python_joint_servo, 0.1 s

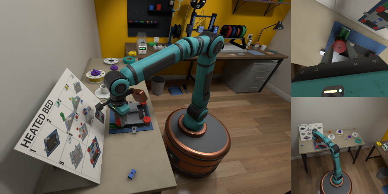R joints -41 11 93 0 76 166, 590 460 46, 0 -1 -100, 82 -57 0, 40. Camera 424 906 563, 8 -79 -61, -99 -14 6
arm.servo_j([-0.717, 0.189, 1.632, -0.004, 1.322, 2.900])
arm.gripper.move(0.040)

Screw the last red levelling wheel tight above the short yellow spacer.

arm.servo_j([-0.716, 0.189, 1.631, -0.005, 1.324, 2.752])
arm.gripper.move(0.055)
